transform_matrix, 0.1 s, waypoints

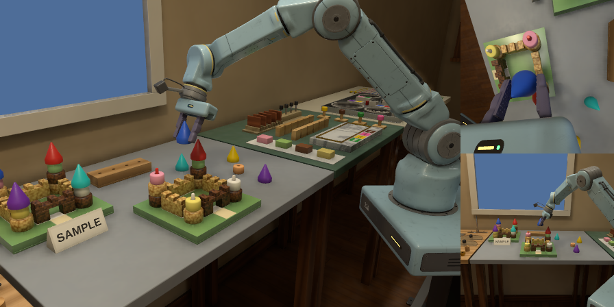R 696 -15 176, 33 37 -87, 74 -67 0, 41. Camera 609 892 439, -4 -94 -33, -100 4 1
matrix: 0.580 0.744 0.332 0.696 0.645 -0.668 0.371 -0.015 0.498 -0.001 -0.867 0.176; gripper: 0.041

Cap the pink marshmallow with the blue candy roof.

matrix: 0.614 0.701 0.363 0.730 0.608 -0.713 0.348 0.015 0.503 0.007 -0.864 0.157; gripper: 0.038
